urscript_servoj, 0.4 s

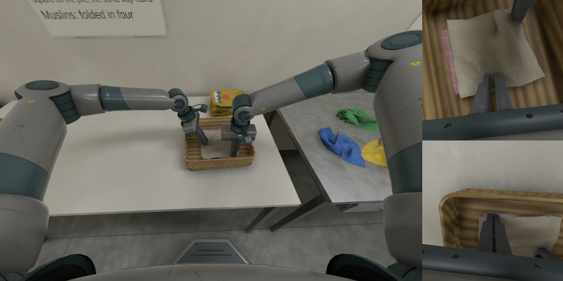R joints 104 25 -122 115 -91 62 -94, 531 -105 32, 3 0 -100, -1 100 0, 2. L joints 89 30 -103 99 95 -55 -24, 606 30 27, 1 -38 -93, -100 1 -1, 10. Torso joints 653. Base. Head 0 49. Camera 134 0 575, 66 0 -75, 0 -100 0
servoj([1.8200, 0.4446, -2.1206, 2.0044, -1.5824, 1.0789, -1.6416]) # right
rq_move(251) # right
servoj([1.5467, 0.5154, -1.8055, 1.7303, 1.6550, -0.9666, -0.4163]) # left
rq_move(235) # left
set_torso([0.653])
set_base([0.000, 0.000, 0.0000])
set_head([-0.0007, 0.8503])

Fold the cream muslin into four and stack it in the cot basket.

servoj([1.8167, 0.4513, -2.1240, 2.0054, -1.5865, 1.0773, -1.6461]) # right
rq_move(212) # right
set_head([-0.0007, 0.8476])
